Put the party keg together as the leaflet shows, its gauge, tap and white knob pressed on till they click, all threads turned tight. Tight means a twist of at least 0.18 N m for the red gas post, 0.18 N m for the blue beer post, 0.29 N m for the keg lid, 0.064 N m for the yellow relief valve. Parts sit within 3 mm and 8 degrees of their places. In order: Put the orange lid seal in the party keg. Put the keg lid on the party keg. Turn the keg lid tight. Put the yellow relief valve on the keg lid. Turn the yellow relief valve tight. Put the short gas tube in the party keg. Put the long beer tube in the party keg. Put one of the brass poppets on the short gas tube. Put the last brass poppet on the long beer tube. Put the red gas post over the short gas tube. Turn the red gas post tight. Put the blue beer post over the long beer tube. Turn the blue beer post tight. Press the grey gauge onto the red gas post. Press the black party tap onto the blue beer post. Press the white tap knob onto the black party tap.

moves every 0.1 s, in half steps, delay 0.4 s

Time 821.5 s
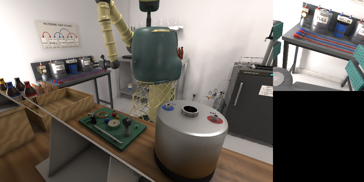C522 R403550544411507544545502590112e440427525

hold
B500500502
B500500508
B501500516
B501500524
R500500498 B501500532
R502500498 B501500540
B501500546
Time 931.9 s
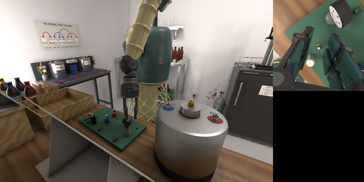C522 R493584380501597478400500498029e531425444

hold
R500496500502496500500
R500486500508490500500
R500484500512484501500
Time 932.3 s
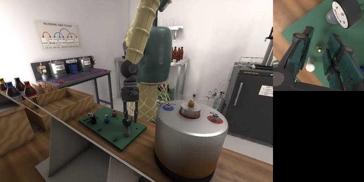C522 R493587380501597478400500498028e528426442

R498492500514480503500
R496506500514482503500
R496518500510488502500
R500518500
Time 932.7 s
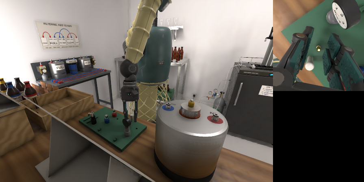C522 R493586380501598480400500495029e531427442

hold
R500500500
hold
hold
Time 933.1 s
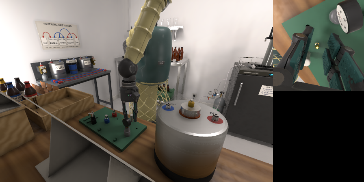C522 R492587380502599489402500482029e537432441

hold
R498518500
R496536500
R496540498
R498530498
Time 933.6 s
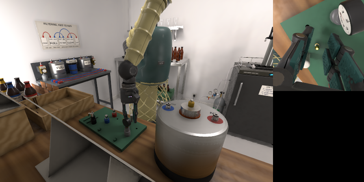C522 R492588380502599490402500482028e537433440

R500514502
hold
hold
hold
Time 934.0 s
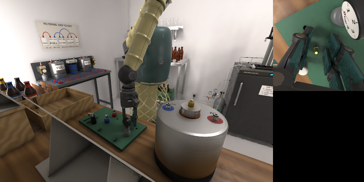C522 R491594380502599490402500482028e534435436

R500500500500500500472
hold
hold
hold
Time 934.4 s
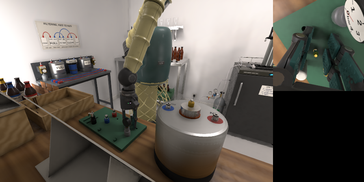C522 R491596380502599490402500482029e532436434

R502496500
R502474500500498500500
R502448500500496500500
R502420500500490500500
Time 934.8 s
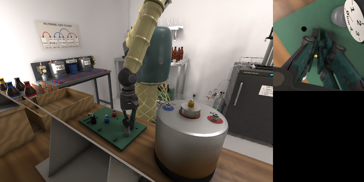C522 R491596380502599490402500482008e532436434

R502402500500484500500e531458561
R506392496502480500500e531456565
R510392494502476500500e505446564
R514392491500472500500e485440563
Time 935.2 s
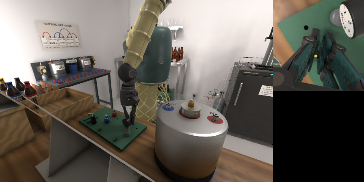C522 R492586380502599489402500478008e535431441

R519392487500472500500e491448564
R525394483502474500500
R533400479502474500500e492462552
R541404472500472500500e476462545
